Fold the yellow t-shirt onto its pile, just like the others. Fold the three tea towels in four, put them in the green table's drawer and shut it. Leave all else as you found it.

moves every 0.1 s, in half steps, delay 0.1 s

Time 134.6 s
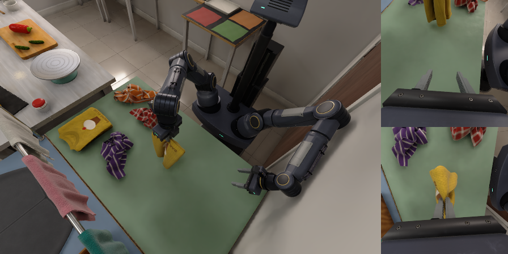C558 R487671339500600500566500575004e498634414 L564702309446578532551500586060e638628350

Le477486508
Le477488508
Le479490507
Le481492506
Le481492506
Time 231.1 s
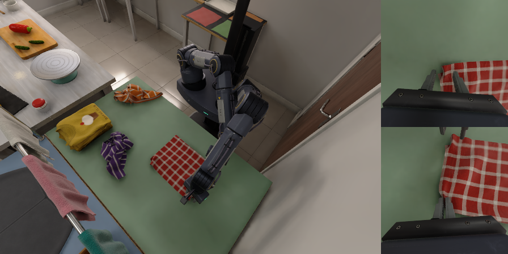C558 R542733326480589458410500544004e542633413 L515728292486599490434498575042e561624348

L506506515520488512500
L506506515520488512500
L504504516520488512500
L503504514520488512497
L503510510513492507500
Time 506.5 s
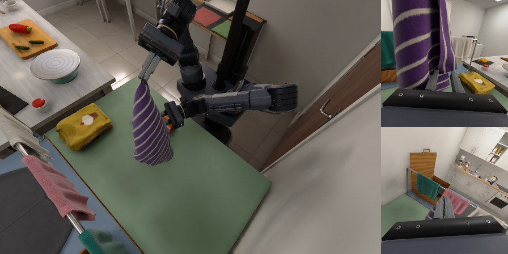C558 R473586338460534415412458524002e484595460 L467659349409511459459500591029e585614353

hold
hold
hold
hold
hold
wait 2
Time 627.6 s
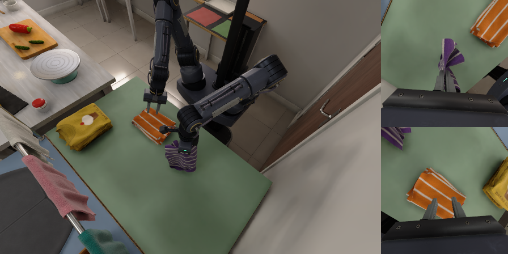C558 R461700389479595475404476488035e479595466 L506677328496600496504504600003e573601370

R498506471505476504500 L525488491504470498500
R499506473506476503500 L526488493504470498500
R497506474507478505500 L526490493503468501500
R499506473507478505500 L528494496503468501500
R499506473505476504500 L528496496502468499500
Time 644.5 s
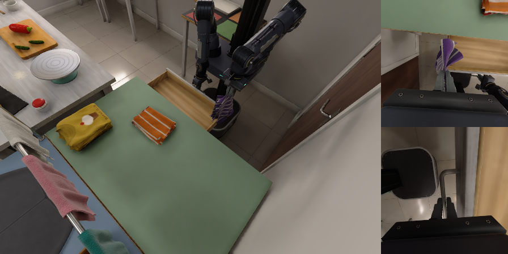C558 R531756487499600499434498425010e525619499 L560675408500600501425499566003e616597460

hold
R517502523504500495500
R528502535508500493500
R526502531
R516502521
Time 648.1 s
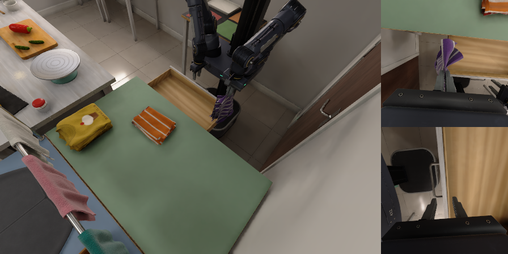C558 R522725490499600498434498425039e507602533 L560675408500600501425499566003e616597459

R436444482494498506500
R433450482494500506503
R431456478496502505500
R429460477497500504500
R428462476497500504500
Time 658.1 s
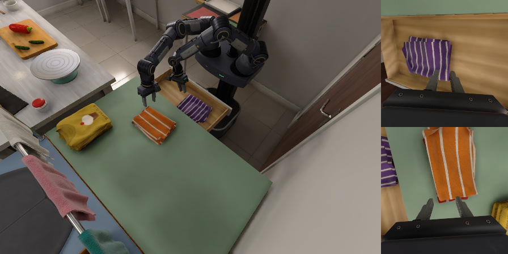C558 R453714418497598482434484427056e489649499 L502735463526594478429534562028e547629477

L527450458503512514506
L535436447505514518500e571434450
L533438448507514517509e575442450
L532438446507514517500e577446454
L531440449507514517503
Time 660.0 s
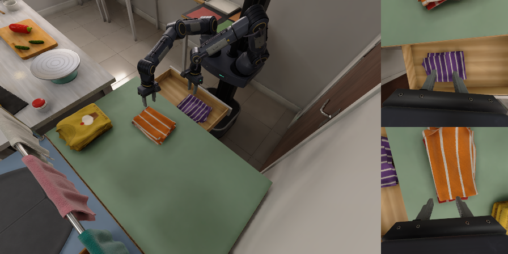C558 R453714418497598482434484427056e489649499 L515710442497599484438511577040e580606461

hold
R501500502499498498500 L493498479500514500503
R501502502 L482496458501528502506
R501504502500498500500 L476496447501534502500
R503502501500496500500 L477496449499536503503
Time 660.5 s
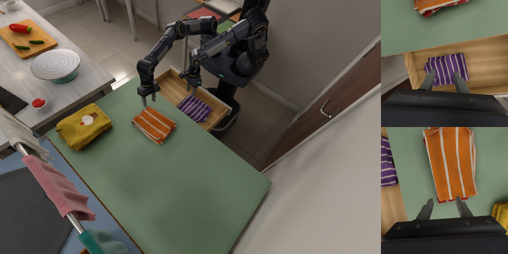C558 R453715418498598481435485426056e489649499 L512710435494599485450510586046e580609456

R501502502 L478498451499536503500
R501502502499496498500 L477498449502536504503
R501502502 L477496449502536504500
R502502504497498499500 L477496449501536502503
R500502504498498501500 L477496449499536503500
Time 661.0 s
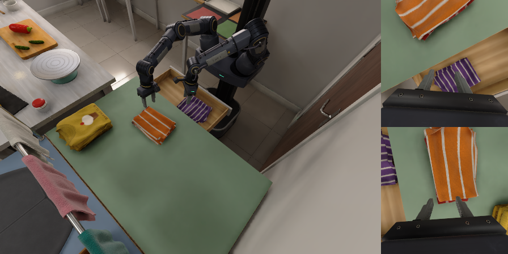C558 R453716418499598481437485424056e488650499 L506710421488599489480509598054e580615446

R499502503500496500500 L476498452499534503503
R501504502500496500500 L474500453502534504500
R501504502499496498500 L473502455501536502500
L471506459498536501500
R500502504499498498500 L467510461495534503500
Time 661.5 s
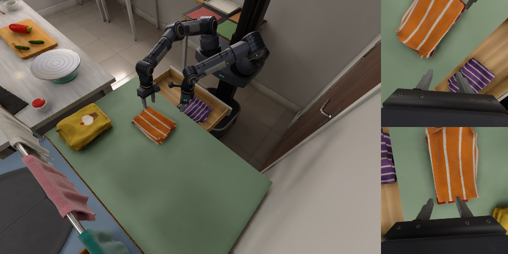C558 R452717418501598480439485422056e488652499 L499710409484598494511508599057e578625438

R502502504500496500500 L465516464495534503500
R500504504500496500500 L463518465494534501500
L460522469494536501500
R500504504499498498503 L460522469494534501500
R501502502497496499500 L460522469494536501500
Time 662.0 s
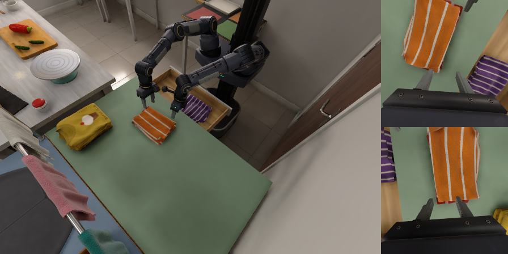C558 R452718418502598480441485421056e487652499 L489715400481598495541513590057e570639434

R501502502 L464520472494532501500
R504500503500498500500 L479512482496520500500
L493502495496508502500
hold
hold
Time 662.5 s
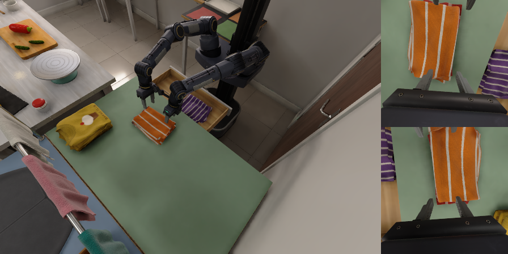C558 R452718418502598479442485420059e487653500 L484718396480598495555516582057e565647434

hold
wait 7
R504524500 L501524502
R508546498 L501546502
R506552499 L501552502
R502534499 L500536500
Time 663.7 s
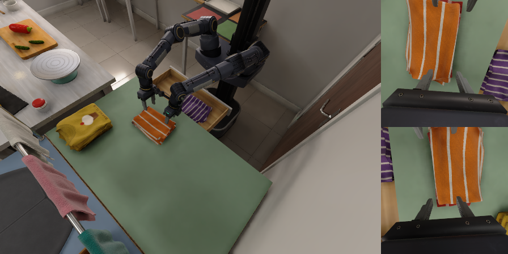C558 R453725417503598480442485420059e487656499 L483725396480598495554516582057e564650434

R501526502 L500526500500500500500
R499526503 L500526500
R499528503 L500526500
R500526500 L500526500
R501514502 L501516502
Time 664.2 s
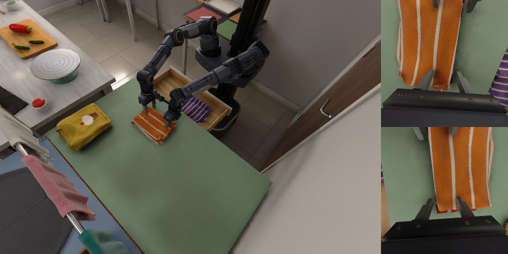C558 R452732417502598479442485420059e487661498 L483732395480598495554515582057e562655433

R502506504500500500493 L503504501500500500494
R501498502498500501500 L503500501
R500500500498500501486 L499500498498500501488
R499498498 L499500498
R499498498498500501494 L499500498498500501493
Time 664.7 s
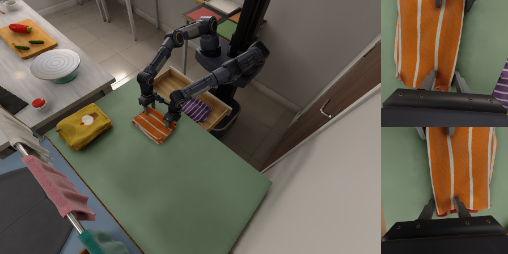C558 R452734417502598479442484420045e487662497 L483734395479598494554516582045e562656433

R501498497497500504500 L499500498498500501500
R500500500497500504494 L500500500498500501494
R499498498 L500500500499500503500
R499500498498500501493 L499502498499500503493
hold
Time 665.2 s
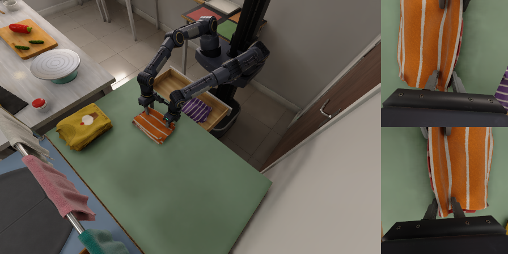C558 R451734415500597477442482420027e487662497 L482733394478597493554518582027e562655433

R500500500498500501493 L500502500498500501493
R497500499 L499502498
R500504500498500501492 L502506499498500501492
R500504500 L501504497
R501506502501500502493 L501508497500500500492
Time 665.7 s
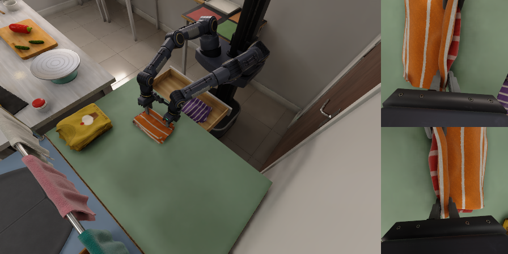C558 R450733414499597475443479421016e487662497 L481733393476597491554521582016e562655433

R500506500501500502500 L498508496500500500500
R500508500500500500493 L499512498500500500493
R500508500500500500493 L499512498498500501493
R500508500500500500494 L500516500500500500494
R501508502501500502500 L503516501500500500494
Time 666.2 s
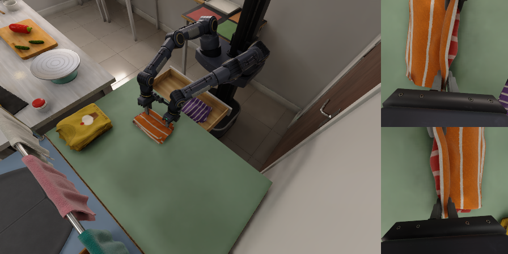C558 R450733414498596474443477421013e487662497 L480732392475596489553523581011e562655434

L504516503502500499494
hold
hold
R501504502 L502512504
R501496502 L502506504
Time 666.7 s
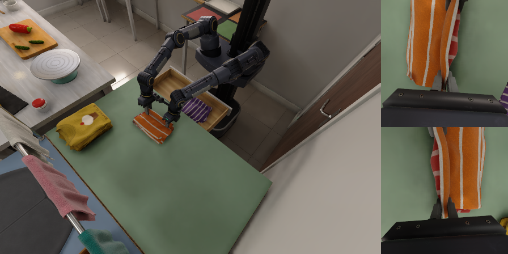C558 R450733413498596474443477421012e487662497 L480732391474596489553524581011e562655433

R502484504500500500500 L505494504500500500500
R504470507496500502500 L507480508
R505458509496500505500 L507464510496500502500
R507452510496500505495 L507452510497500504500
R509452509497500504495 L508450507496500505500
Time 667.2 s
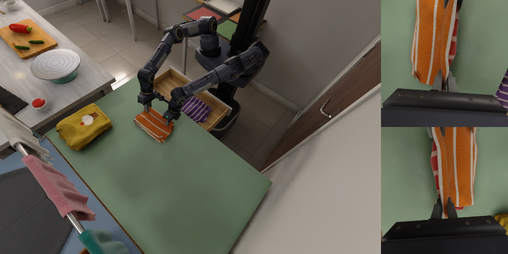C558 R450726414496596472444474421011e486653501 L481726393474596488553525581010e565648433

R507460508496500502495 L507460505497500504500
R505476504 L505474504496500502500
R502490504
L501498502
R501498502
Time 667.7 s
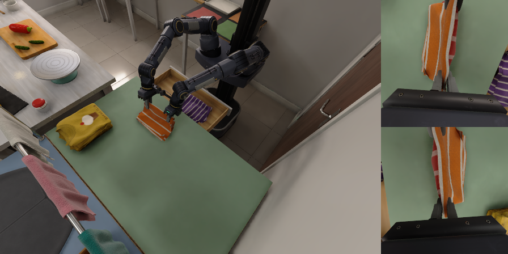C558 R451720415495595470444473422011e486648503 L482720393472595486553527581010e567644434

hold
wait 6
R500470504502500499500 L499470503502500499500
R495442507505500497500 L497442506505500497500
R493424513507500496500 L495426512506500494500
R494432519509500495500 L495434516508500493500
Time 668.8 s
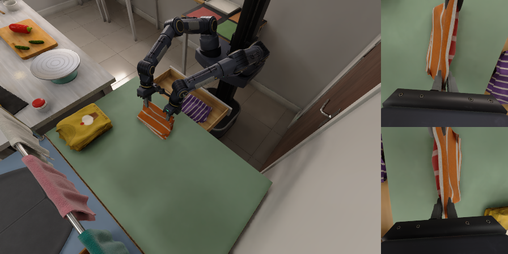C558 R450711416497596473444476421011e487647502 L481711394474596489553524581010e566642436

R493438529508502493500 L492438527508500493500
R492446541508502493500 L492446536508502493500
R492452552506504494500 L490452549507504496500
R492460561507504496500 L491460555507504496500
R493472567505506497500 L492470561505504497500
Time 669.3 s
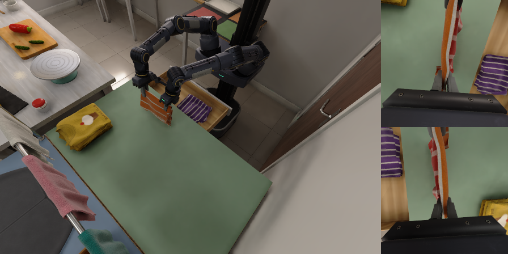C558 R448699424501598479441484421011e486640507 L479699402478597495556516581010e562640441

R495482571505504497500 L492480566503504496500
R499490573504504498500 L495490566503504496500e501484511
R499496573502504499500 L496496568504504498500
R498498576502506499500e483462566 L497500570502504499500
R498498576e486468562 L495498571502504499500
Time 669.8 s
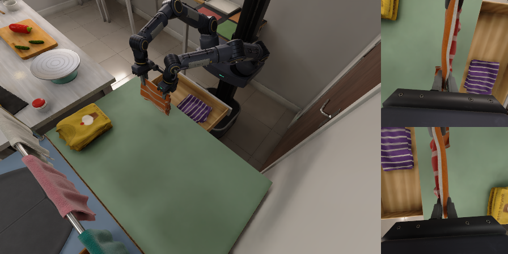C558 R446696442502598482438487423011e482626523 L476696419481598499559512580010e563634444

R498498576501504497500 L495500571502504499500
R500498575501504497500 L497498570502506499500
R502502572502504499500 L500502568
R507504571502502499500 L505504568502504499500
R513510570502502499500 L514510568
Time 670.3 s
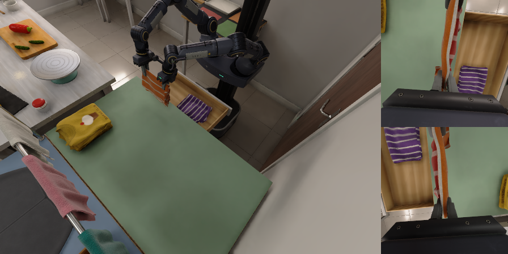C558 R446696461502599483435489425011e482617539 L475696436481598500562511578010e563628449

R520516566 L522516566
R523524558 L524524557
R522532549 L523534547
R517546536 L519546535
R513554525 L515554524
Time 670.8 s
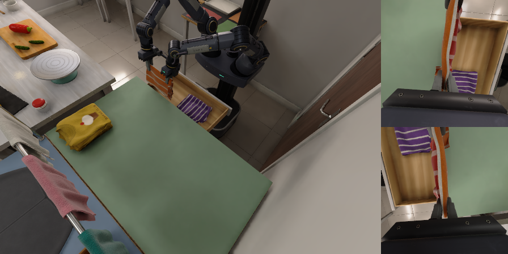C558 R450703476503599483434489425011e484613549 L479703451482598501562511577010e565624451

R508538511 L509538513
hold
hold
hold
hold
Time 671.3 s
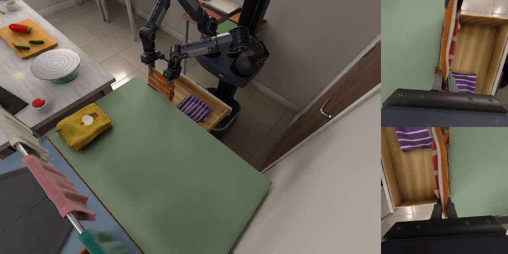C558 R451709478503599484434489425011e483614549 L480709453482598501562511577010e565624451

hold
hold
L504498498
hold
hold
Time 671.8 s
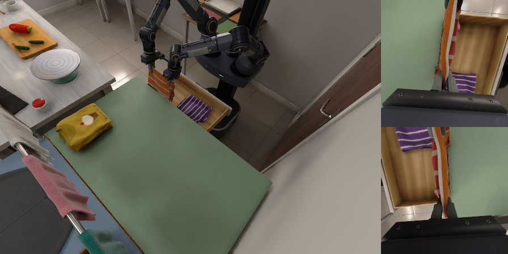C558 R451709478503599484434489425011e483614548 L480709453482598501562511577010e565624450

L504498500
hold
hold
hold
hold
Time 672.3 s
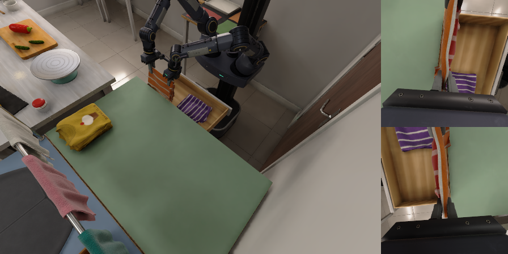C558 R451709478503599483434489425011e483614548 L480709453482598501562511577010e565624450

hold
hold
hold
hold
hold
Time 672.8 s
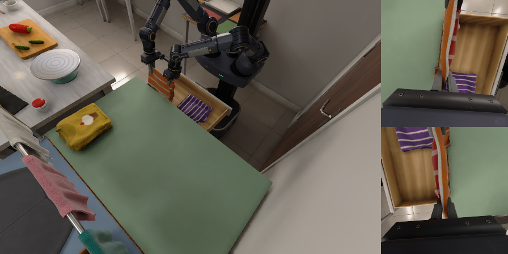C558 R451709478503599483434489425011e483614548 L480709453482598501562511577010e565624450

hold
R501516502 L503516501
R502536504 L504536503
R504546507 L506548506
R507544510 L508544507498500501500
